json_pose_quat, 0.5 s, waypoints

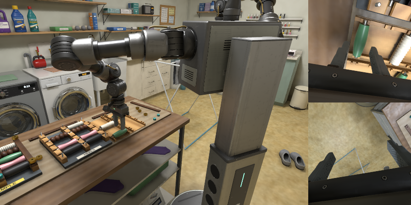R 339 -187 453, 0 0 -100, 0 100 0, 110. L 244 445 79, 0 0 -100, 89 46 0, 44. Base. Camera -610 589 582, 85 -34 -40, -36 -93 1
{"right": {"position": [0.339, -0.187, 0.453], "rotation": [0.001, 0.000, 1.000, 0.001], "gripper": 0.110}, "left": {"position": [0.244, 0.445, 0.079], "rotation": [0.001, -0.522, -0.853, -0.002], "gripper": 0.044}, "base": [0.000, 0.000, 0.000]}

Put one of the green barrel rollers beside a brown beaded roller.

{"left": {"position": [0.246, 0.446, 0.037], "rotation": [0.001, -0.522, -0.853, -0.001]}}
